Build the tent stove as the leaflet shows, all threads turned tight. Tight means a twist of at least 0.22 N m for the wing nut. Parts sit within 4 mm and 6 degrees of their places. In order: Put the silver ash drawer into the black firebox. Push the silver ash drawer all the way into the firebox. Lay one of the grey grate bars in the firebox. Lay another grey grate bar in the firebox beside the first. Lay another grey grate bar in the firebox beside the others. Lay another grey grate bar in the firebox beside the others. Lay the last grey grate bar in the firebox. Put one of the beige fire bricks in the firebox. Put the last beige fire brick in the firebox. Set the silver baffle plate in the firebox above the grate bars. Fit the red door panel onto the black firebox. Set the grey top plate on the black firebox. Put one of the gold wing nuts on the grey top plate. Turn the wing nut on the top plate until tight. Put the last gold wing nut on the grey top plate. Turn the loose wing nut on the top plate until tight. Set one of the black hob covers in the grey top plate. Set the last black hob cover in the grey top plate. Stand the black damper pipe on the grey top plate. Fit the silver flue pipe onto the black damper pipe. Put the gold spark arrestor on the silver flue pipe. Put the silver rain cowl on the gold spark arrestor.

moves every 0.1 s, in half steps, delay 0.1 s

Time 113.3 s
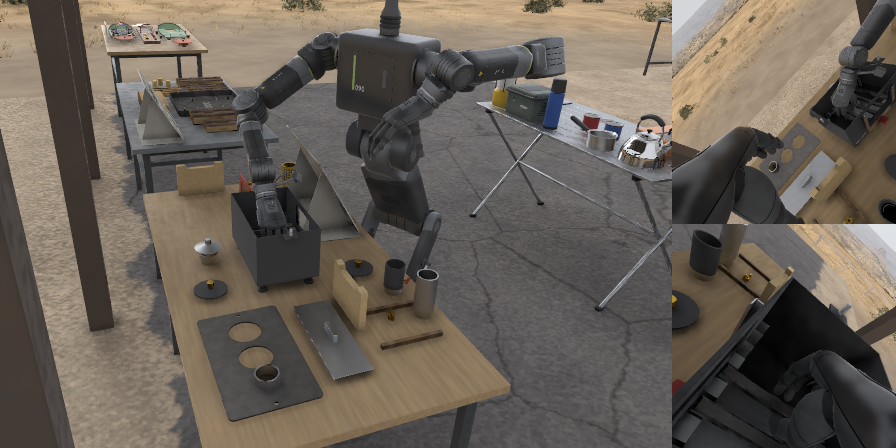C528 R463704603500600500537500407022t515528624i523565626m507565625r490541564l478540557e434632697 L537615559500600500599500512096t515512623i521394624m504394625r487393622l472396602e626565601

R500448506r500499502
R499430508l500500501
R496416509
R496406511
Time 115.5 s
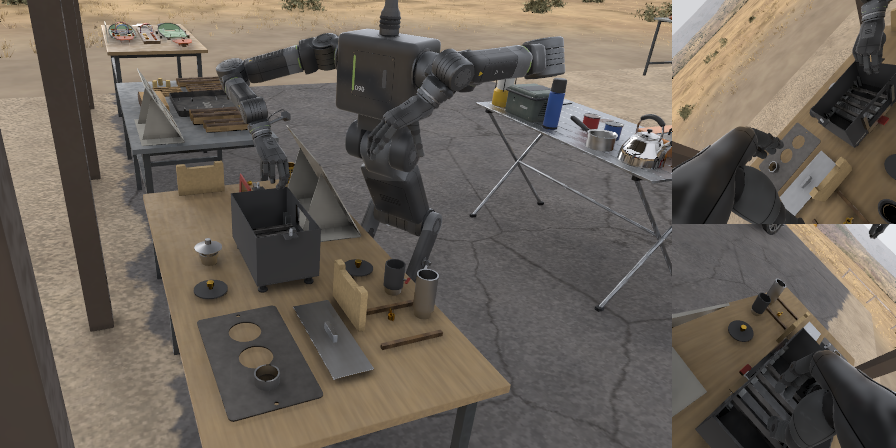C528 R459670642500600499562499421028t515525624i523568626m507568625r490540566l479539560e415613732 L536615560500600500599500512096t515512623i521394624m504394625r487393622l472396602e626565601

R477516624501460498500
R476518622501458498500
R475522619500458500500
R472524616502458501500
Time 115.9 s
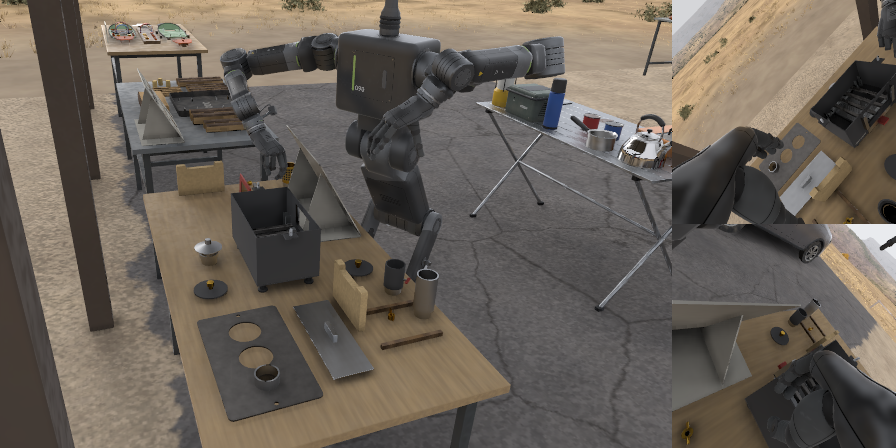C528 R455673665500600499580499440028t515525624i523568626m507568625r490540566l479539560e416608751 L536615560500600500599500512096t515512623i521394624m504394625r487393622l472396602e626565601

R472528616502458501500
R470532615503458499500
R470534615500458500500
R469538612500458500500
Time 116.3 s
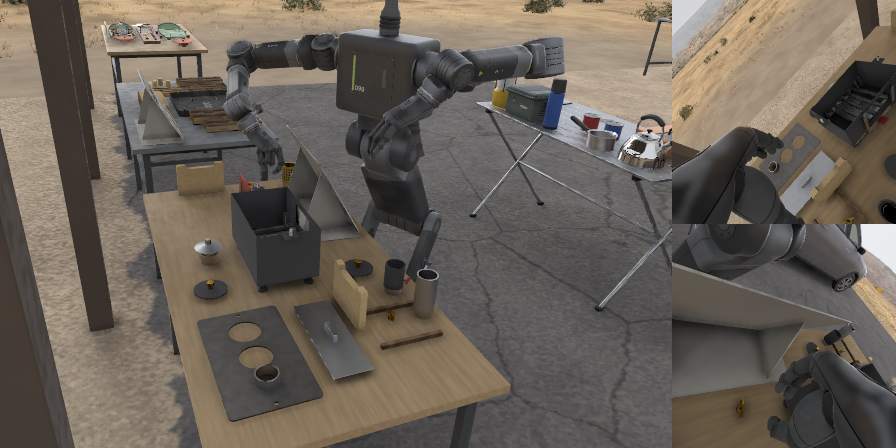C528 R449679688500600499594499465028t515525624i523568626m507568625r490540566l479539560e419604765 L536615560500600500599500512096t515512623i521394624m504394625r487393622l472396602e626565601

R470542611500458500500
R470548606502460501500
R470552604502460501500
R467558601502462501500
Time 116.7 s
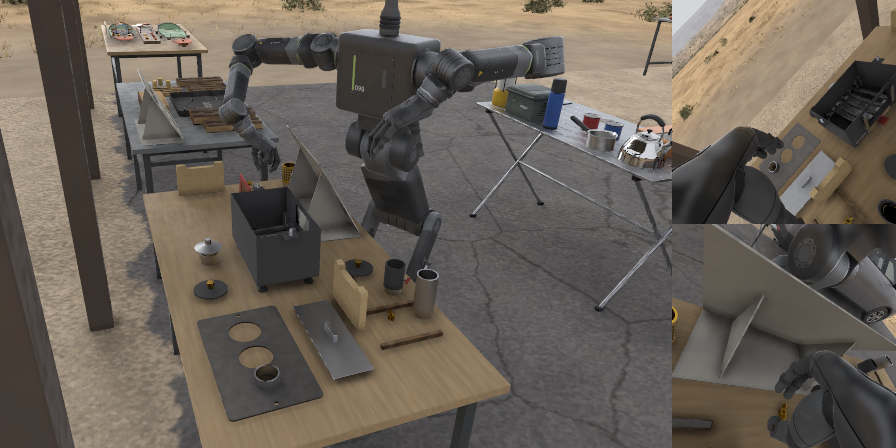C528 R443687709501600499600499492028t515525624i523568626m507568625r490540566l479539560e423600773 L537615560500600500599500512096t515512623i521394624m504394625r487393622l472396602e626565601

R467564597500464500500
R469570591500468500500
R470576583500472500500
R474574567500478500500
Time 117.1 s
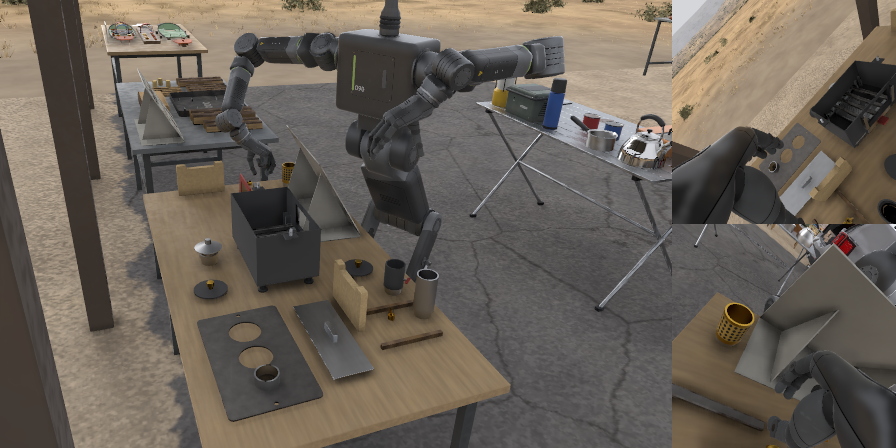C528 R437699728501600499599499516028t515525624i523568626m507568625r490540566l479539560e424600776 L536615560500600500599500512096t515512623i521394624m504394625r487393622l472396602e626565601

R479566550499484502500
R489540528
R496516511502496501500
hold
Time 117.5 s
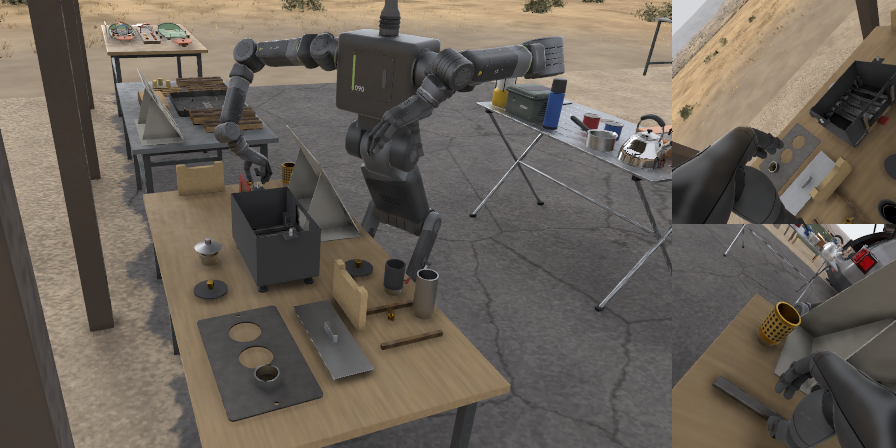C528 R432712739501600499596500527028t515525624i523568626m507568625r490540566l479539560e424604774 L536615560500600500599500512096t515512623i521394624m504394625r487393622l472396602e626565601

hold
hold
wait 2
R499500497
R500500496
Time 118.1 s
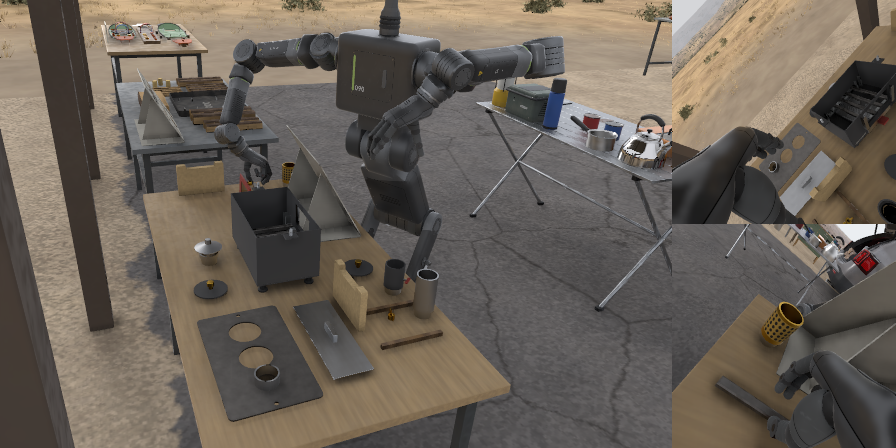C528 R432712739501600500596499527028t515525624i523568626m507568625r490540566l479539560e424605774 L536615560500600500599500512096t515512623i521394624m504394625r487393622l472396602e626565601

hold
hold
hold
R500512500e497502492
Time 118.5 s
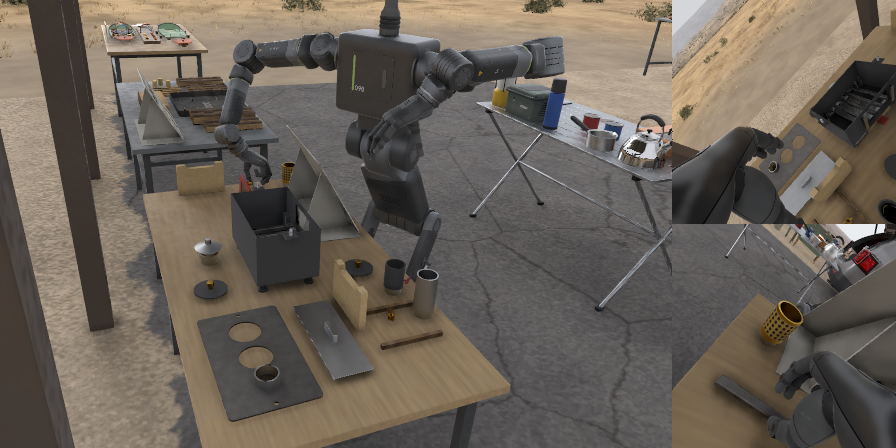C528 R432712739501600500596499527028t515525624i523568626m507568625r490540566l479539560e424605773 L536615560500600500599500512096t515512623i521394624m504394625r487393622l472396602e626565601

R500526500499500502500e495514485
R500538500e495522481
R502540501e495522481
R502534501e496520483
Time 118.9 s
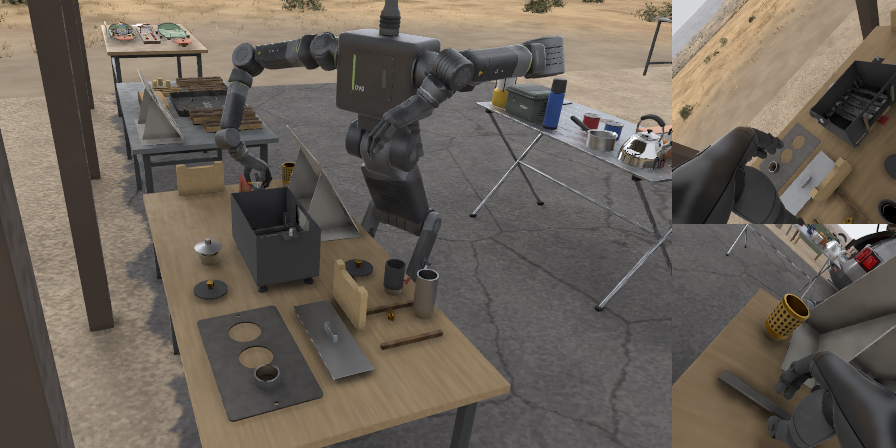C528 R432718739500600500596500527028t515525624i523568626m507568625r490540566l479539560e423607771 L536615560500600500599500512096t515512623i521394624m504394625r487393622l472396602e626565601

R500526500
R500514500500502500500
hold
hold
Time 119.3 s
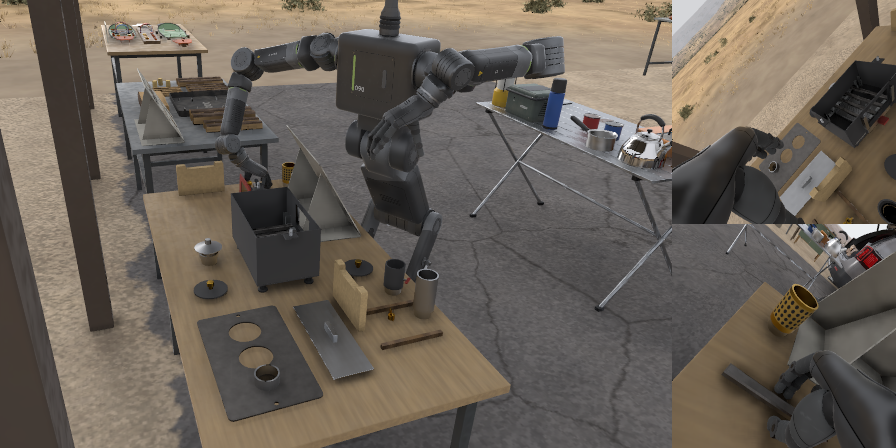C528 R432722739500600500596500527028t515525624i524568625m507568625r490540566l479539560e423611768 L536615560500600500599500512096t515512623i521394624m504394625r487393622l472396602e626565601

Rt500503500i500497500m500497500
Rt500505500i500495500m500495500
hold
Rt500504500i500494500m500495500
Rt500504500i500494500m500495500
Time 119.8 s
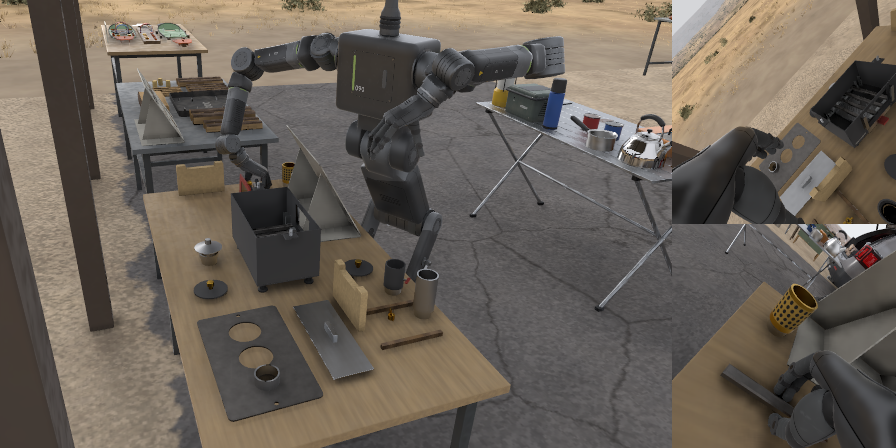C528 R433722739500600500596500527020t515529624i524565626m507564625r490540566l479539560e423611768 L537615560500600500599500512096t515512623i521394624m504394625r487393622l472396602e626565601

Ri500493499m500495500
Rt500504500i500492499m500495500
Rt500504500i500494500m499500500
Rt500504499i499498499m499498499
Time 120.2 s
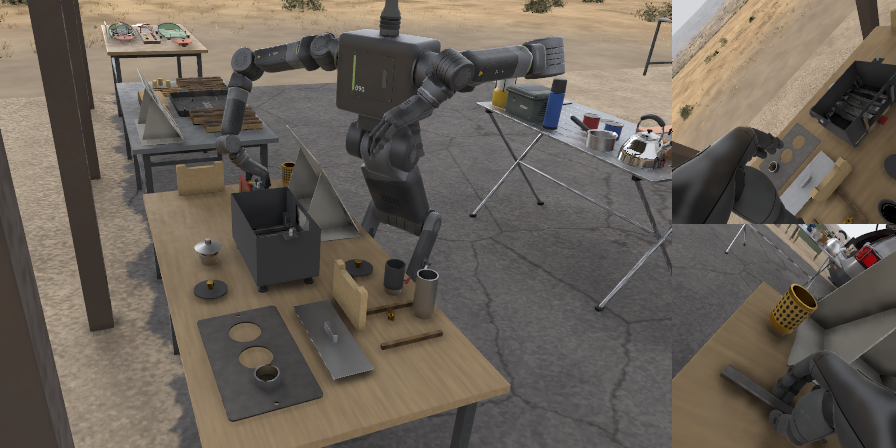C528 R433722739500600500596500527012t515532624i524559626m507559626r490540566l479539560e423611768 L537615560500600500599500512096t515512623i521394624m504394625r487393622l472396602e626565601

R497502501t501514495i498494497m499493497r500500498l500500498
Rt502523491i497489495m499489495r500500497
Rt503524490i498488495m499488494r500500497l501500497
Rt503525490i498487495m500488494r500500497
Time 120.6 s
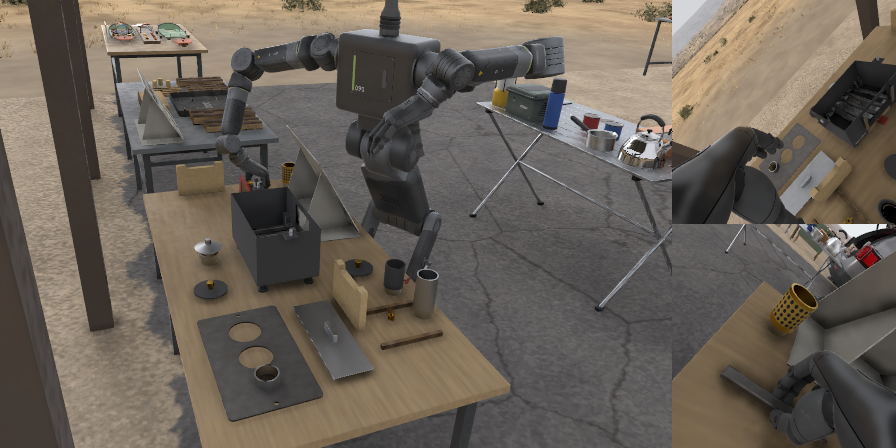C528 R432722739500600499596500527009t515534624i523558625m506558625r490540564l479539558e423611768 L537615560500600500599500512096t515512623i521394624m504394625r487393622l472396602e626565601

R500498500r500500497l501501497
R500494500t503524490r500500497
R500490500r500500497l500500498
R500484500r500500497l500500498
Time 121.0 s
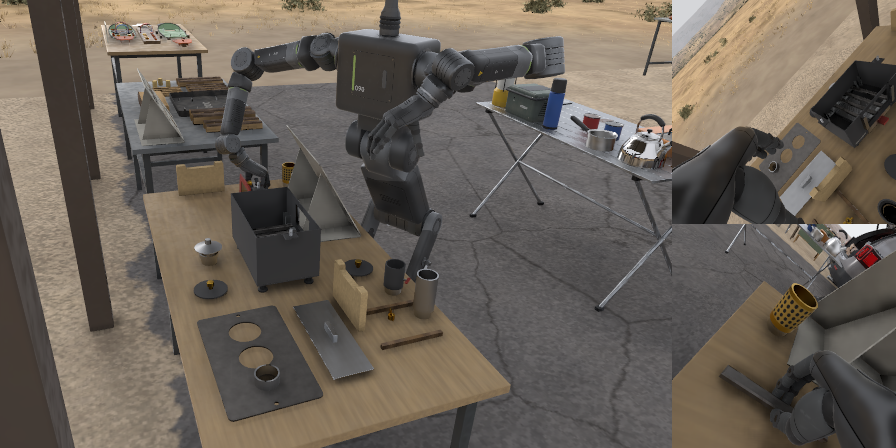C528 R432722739500600499596500527008t515534624i524557625m507558625r490540561l479540555e423611768 L536615560500600500599500512096t515512623i521394624m504394625r487393622l472396602e626565601

R500472500
R500462500
R500454500r499501498l500501499
R502458501
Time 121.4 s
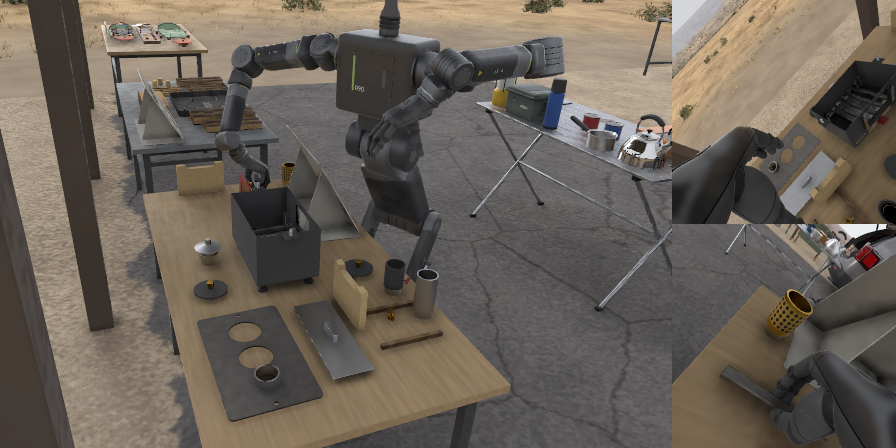C528 R432718739500600499596500527008t515534624i524558625m507558625r491540558l479540553e423608771 L536615560500600500599500512096t515512623i521394624m504394625r487393622l472396602e626565601

R500472500
Rr500502499l500501499
hold
hold
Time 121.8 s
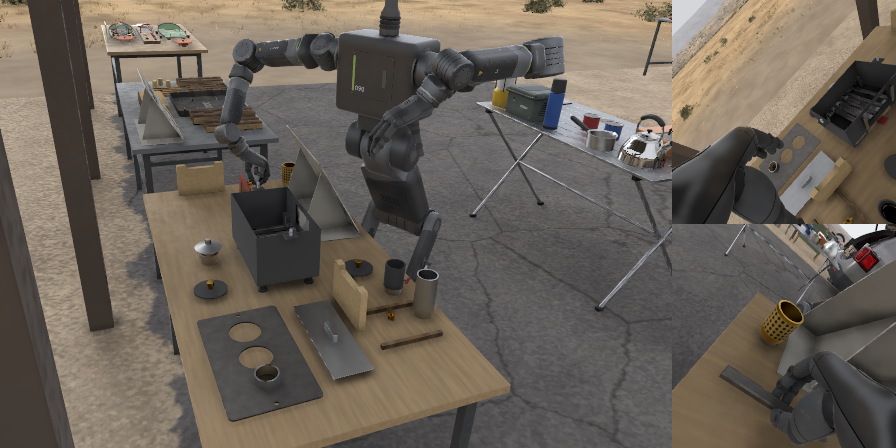C528 R432713739500600499596500527008t515534624i524558625m507558625r490541556l478541552e424604773 L536615560500600500599500512096t515512623i521394624m504394625r487393622l472396602e626565601

hold
hold
R502498501
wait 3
R511466478500508500500
R517434455500516500500
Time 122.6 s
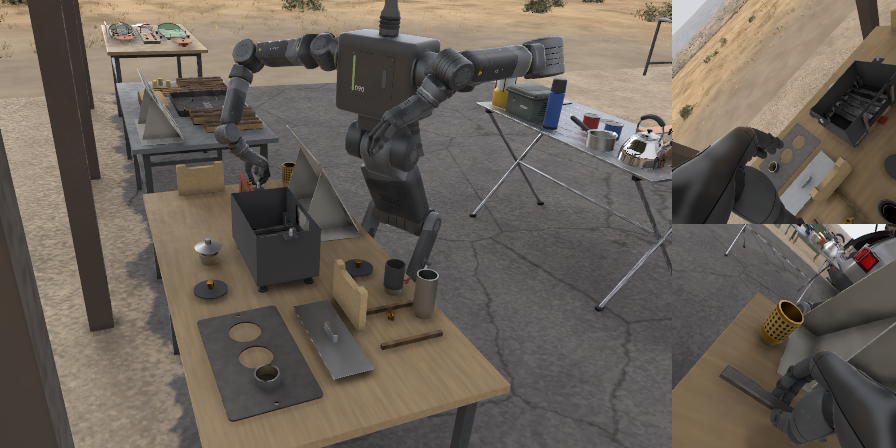C528 R432713739500600499596500527008t515534624i524558625m507558625r490543556l478542551e424604773 L536615560500600500599500512096t515512623i521394624m504394625r487393622l472396602e626565601

R523412436500524500500
R523410430500526500500
R525410424500528500500
R524412421500530500500
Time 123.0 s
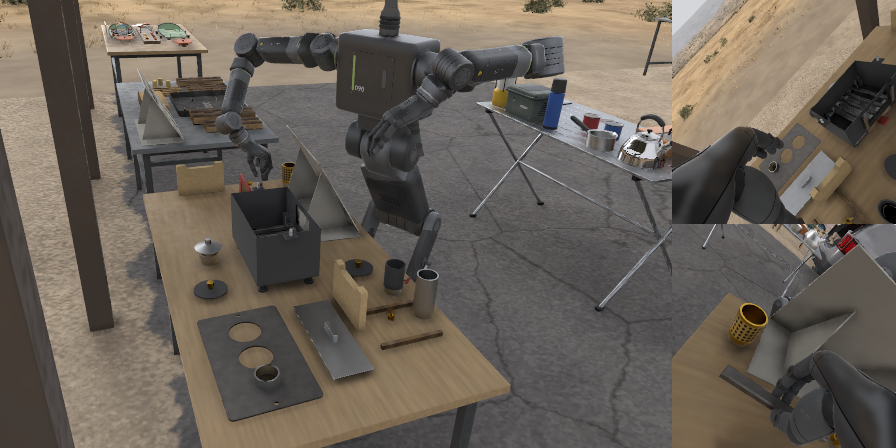C528 R436699729500600500599500513008t515534624i524558625m507558625r490543556l478542551e425599776 L536615560500600500599500512096t515512623i521394624m504394625r487393622l472396602e626565601

R521416418500532500500
R521420414500532500500
R518426408500534500500
R519432402501536498500
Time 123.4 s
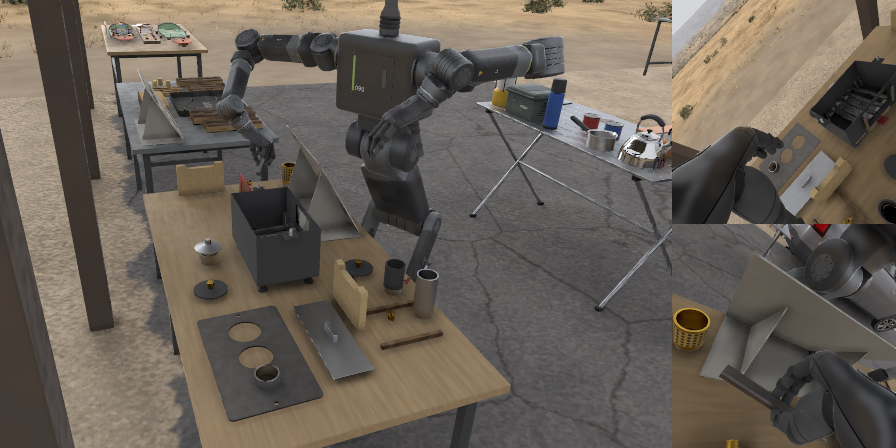C528 R441683713499600500600501493008t515534624i524558625m507558625r490543556l478542551e425597777 L536615560500600500599500512096t515512623i521394624m504394625r487393622l472396602e626565601

R516440397498538499500
R516448392498538499500
R514458392500540500500e475516448
R515468390500540500500
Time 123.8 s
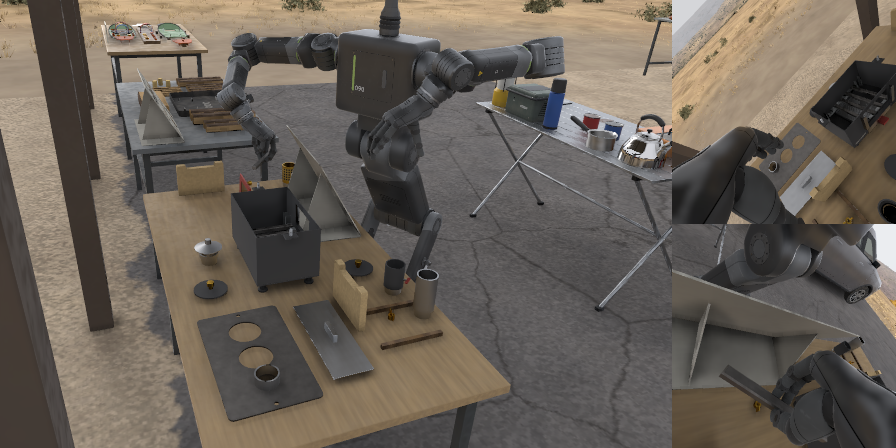C528 R444671693499600500595500469008t515534624i524558625m507558625r490543556l478542551e421599770 L536615560500600500599500512096t515512623i521394624m504394625r487393622l472396602e626565601

R516476388500542500500
R516484388498542499500
R516490388498542499500
R517494389498540499500
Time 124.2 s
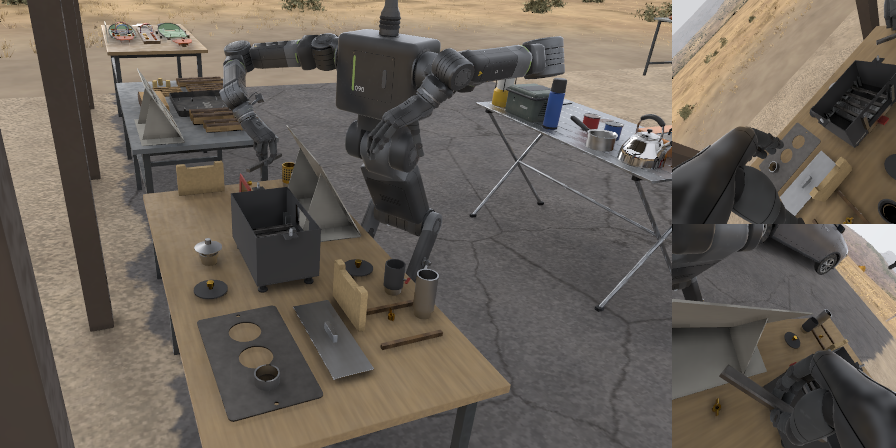C528 R447666672500600500583500444008t515534624i524558625m507558625r490543556l478542551e417604757 L536615560500600500599500512096t515512623i521394624m504394625r487393622l472396602e626565601

R521498386498542499500
R521502386499542502500
R523506386499542502500e496514400
R524506387499540502500
